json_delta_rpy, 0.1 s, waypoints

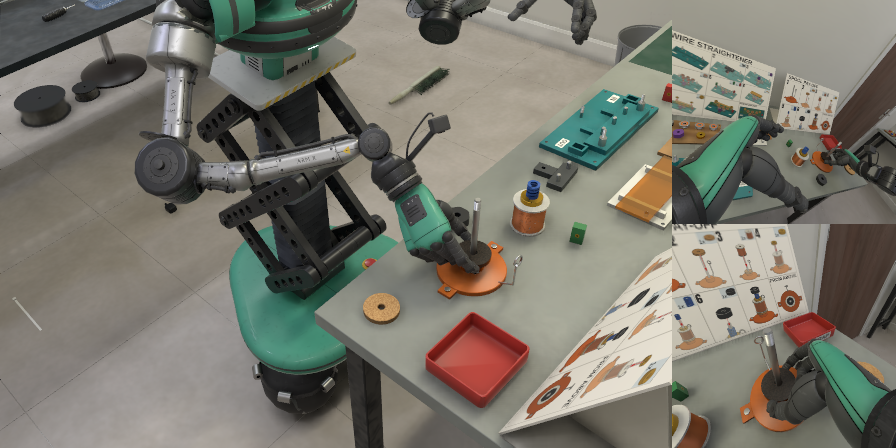R 591 -162 42, 45 46 -77, 70 -71 0, 34, tips 16 12 124, 14 77 125, 7 44 63, -10 41 57, -22 41 51. L 465 203 245, 6 -87 -49, -100 -5 -4, 96, tips 15 12 123, 21 -106 124, 4 -106 125, -13 -107 122, -28 -104 102. Camera 995 -793 779, -55 49 -67, 71 70 -7

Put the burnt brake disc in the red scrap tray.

{"right": {"position": {"x": -0.5, "y": -0.3, "z": 0.0}, "grip": 0.18, "thumb": {"thumb_x": 1.2, "thumb_y": 19.3, "thumb_z": -2.9}, "index": {"index_x": 2.2, "index_y": -18.5, "index_z": -3.0}, "middle": {"middle_x": -0.2, "middle_y": 0.6, "middle_z": -0.6}, "ring": {"ring_x": -1.0, "ring_y": 1.0, "ring_z": -1.0}, "little": {"little_x": 0.7, "little_y": -1.0, "little_z": 0.7}}, "left": {"position": {"x": -0.2, "y": 0.0, "z": 0.4}}}
